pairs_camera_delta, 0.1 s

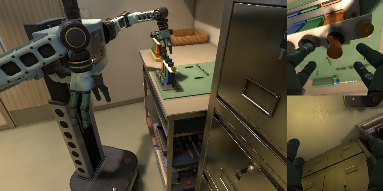R -156 41 543, 6 85 52, 31 -51 80, 112, tips 19 -66 131, 19 66 131, -19 66 131, -19 -66 131. L 156 -288 1130, 25 85 46, 13 -50 85, 68, tips 18 42 131, 19 -42 131, -19 -42 131, -19 42 131. Base. Camera 1402, -6 -85 -52

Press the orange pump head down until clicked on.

R: position x=+0 y=+0 z=+0 rotation rx=+0.0 ry=+0.0 rz=+0.1 | L: position x=+0 y=-11 z=-6 rotation rx=+0.0 ry=+0.4 rz=+0.3 grip=+1 thumb thumb_x=+0 thumb_y=+1 thumb_z=+0 index index_x=+0 index_y=-1 index_z=+0 middle middle_x=+0 middle_y=+0 middle_z=+0 ring ring_x=+0 ring_y=+0 ring_z=+0 | base forward=+0 left=+0 turn_left=+0.0
